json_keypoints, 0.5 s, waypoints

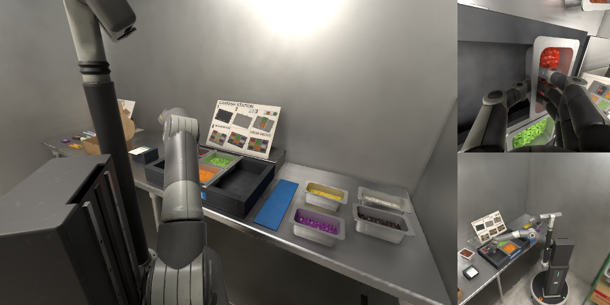R 129 807 83, 35 36 -86, 58 64 50, 0, tips 0 -12 176, 30 11 178, 0 11 179, -30 11 178. Base. Camera 88 -297 572, 21 89 -40, 97 -23 1
{"arm": {"points": [86.4, 764.2, 186.6, 122.8, 801.1, 77.9, 134.4, 813.9, 88.0], "thumb": [0.0, -12.3, 175.6], "index": [30.3, 11.3, 177.9], "middle": [0.0, 10.9, 178.6], "ring": [-30.3, 10.9, 178.4]}, "base": [0.0, 0.0, 0.000]}

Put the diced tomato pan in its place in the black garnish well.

{"arm": {"points": [86.7, 764.3, 186.1, 116.7, 794.1, 71.8, 141.4, 821.4, 93.3], "thumb": [0.0, -24.7, 175.4], "index": [30.3, 21.9, 178.0], "middle": [0.0, 21.4, 178.3], "ring": [-30.3, 21.4, 178.1]}}
